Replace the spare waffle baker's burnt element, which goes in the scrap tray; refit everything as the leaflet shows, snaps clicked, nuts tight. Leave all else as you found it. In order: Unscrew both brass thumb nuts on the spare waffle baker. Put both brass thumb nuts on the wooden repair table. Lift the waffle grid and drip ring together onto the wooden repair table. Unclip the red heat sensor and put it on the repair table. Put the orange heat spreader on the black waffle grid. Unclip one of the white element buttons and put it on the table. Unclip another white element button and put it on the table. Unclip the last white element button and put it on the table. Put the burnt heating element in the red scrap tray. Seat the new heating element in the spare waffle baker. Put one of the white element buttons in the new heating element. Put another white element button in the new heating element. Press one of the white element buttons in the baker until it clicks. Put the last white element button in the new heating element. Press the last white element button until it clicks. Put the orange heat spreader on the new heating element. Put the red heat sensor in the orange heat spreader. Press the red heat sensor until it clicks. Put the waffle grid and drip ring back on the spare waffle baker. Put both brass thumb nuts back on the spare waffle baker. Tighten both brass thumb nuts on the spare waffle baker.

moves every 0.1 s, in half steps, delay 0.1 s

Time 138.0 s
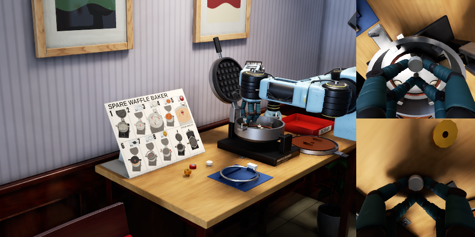C516 R613664735499600500599501512023t519481630i519520630m481508630r481493630e687590722 L576626686499600500475500597018t519517629i519483630m481495630r481505630e566574610

R500496497t500474500i500524500m500530501r500469500 L392480430501506499500t500486495i500525488m500523485r500477485
R500480497t500469501i500537500m500544500r500457500 L387512426500506500500i500524489m500522486r500478486
R500460497t500480501i500530500m500543497r500460498 L389538427500506500500t500487496i500523490m500522487r500478487
R500434497500508500500i500512499m500526497r500480499 L403568436m500521487r500479487
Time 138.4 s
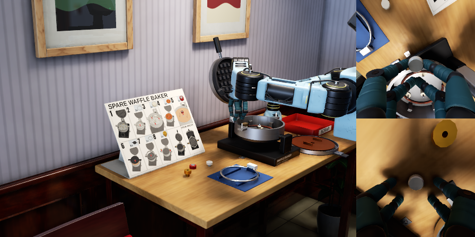C516 R613662734499600500599501512082t519452631i519550631m481545631r481456631e688589723 L559625676500600500478500598018t519518630i519483630m481495630r481505630e561574599

R501414496500518500500i500499500m500506499r500494500 L417594444500506500500i500522491m500521488r500479488
R499392493500530500500m500496501r500502501 L437614458i500521491m500520488
R496376487500540500500m500494502 L452628469501506501500
R490366476499544499500 L470630479501506501500
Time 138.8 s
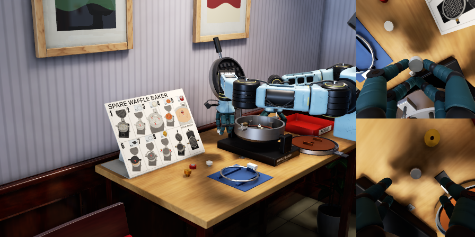C516 R613647734499600501600501500083t519451631i519550631m481551630r481450631e689583724 L548641669501600500481500598018t519518630i519483630m481495630r481505630e558581593

R483364466499548499500 L483624486
R474374445499548499500e468446490 L493604490
R462388428499548499500e455448483 L497578494501502501500
R451418405499548499500 L500556497t500487496i500521491r500480489e504516513
